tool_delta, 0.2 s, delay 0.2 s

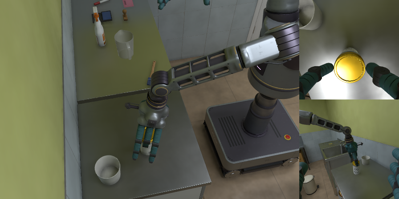R 144 840 1317, -24 7 -97, -96 10 25, 202, tips 0 -119 232, 37 116 235, 0 116 235, -37 116 235. L -45 1167 745, -18 98 0, 13 2 99, 79, tips 0 56 231, 37 -132 229, 0 -51 234, -37 -131 229. Camera 1321, -2 78 63, 100 3 0

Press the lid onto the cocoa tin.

R500500500500500500500 L500500511501491500485t500496499m500506499r500500500
